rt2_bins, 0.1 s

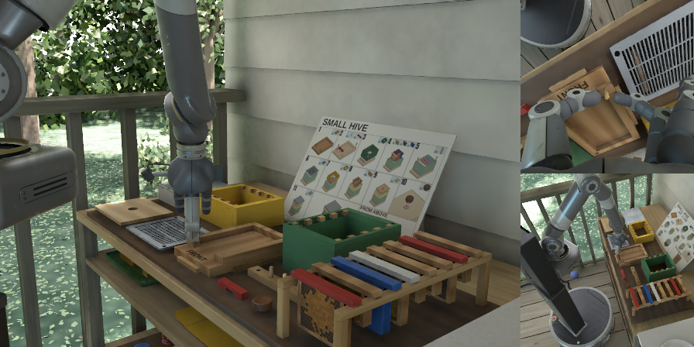R 458 -141 58, 9 5 -99, 91 41 10, 19, tips 0 -23 157, 30 120 161, 0 20 160, -30 117 164. Base. Camera -542 -611 445, 93 30 -23, 30 -95 0

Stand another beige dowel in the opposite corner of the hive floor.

0 128 128 134 128 128 128 222 128 128 128 128 128 128 128 128 128 128 129 127 128 128 128
